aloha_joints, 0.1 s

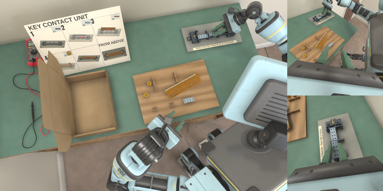R joints 103 54 -55 77 -73 75 -51, 642 -313 47, 26 64 -73, 93 -38 0, 19. L joints 99 49 -9 128 -61 94 2, 367 185 267, 14 -78 -61, -98 -18 0, 40. Torso joints 284. Base. Camera 352 355 1049, 20 -14 -97, -55 -83 1
[1.731, 0.863, -0.165, 2.241, -1.068, 1.639, 0.041, 0.36, 1.798, 0.937, -0.957, 1.337, -1.279, 1.316, -0.896, 0.17, 0.284, 0.000, 0.000, 0.000]

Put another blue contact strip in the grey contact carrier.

[1.731, 0.863, -0.165, 2.241, -1.067, 1.639, 0.041, 0.36, 1.783, 0.934, -0.947, 1.337, -1.285, 1.313, -0.900, 0.16, 0.284, 0.000, 0.000, 0.000]
